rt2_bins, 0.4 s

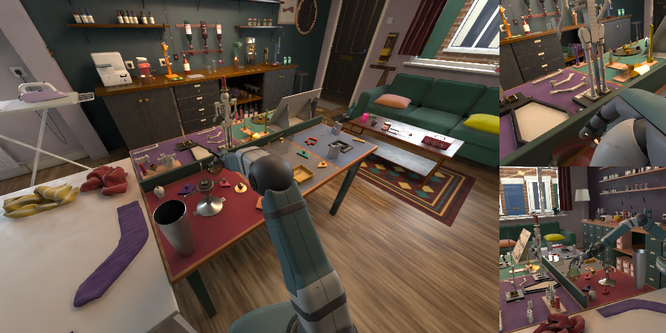R 794 249 901, 38 67 -64, 87 -49 0, 32, tips 14 15 124, 15 80 125, 6 45 63. Camera 25 161 1455, 78 -11 -62, -14 -99 0

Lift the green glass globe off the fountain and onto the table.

0 128 128 123 128 128 128 210 129 125 129 127 132 130 128 128 128
